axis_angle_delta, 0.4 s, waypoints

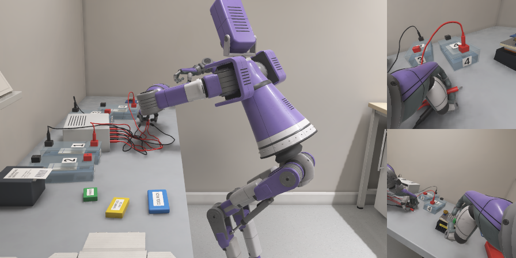R 600 -263 152, 11 55 -83, 66 58 48, 10, tips 17 29 107, 18 65 108, 7 44 74, -10 40 66. L 582 47 1, 19 -35 -92, -88 -48 0, 10, tips 18 -29 107, 17 -65 108, 6 -43 74, -10 -40 66. Base. Camera -608 1591 518, 49 -83 -27, -85 -52 4

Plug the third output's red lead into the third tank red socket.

right position: 0.0 0.0 0.0; gripper: 1.0; thumb: -0.1 -0.1 0.0; index: 0.0 0.0 0.0; middle: 0.0 0.0 0.0; ring: 0.0 0.0 0.0
left position: 0.0 0.0 -0.5; rotation: -0.37 0.86 -0.36 0.1; gripper: 1.0; thumb: 0.0 -0.2 0.0; index: 0.0 0.2 0.0; middle: 0.0 0.0 0.0; ring: 0.0 0.0 -0.1
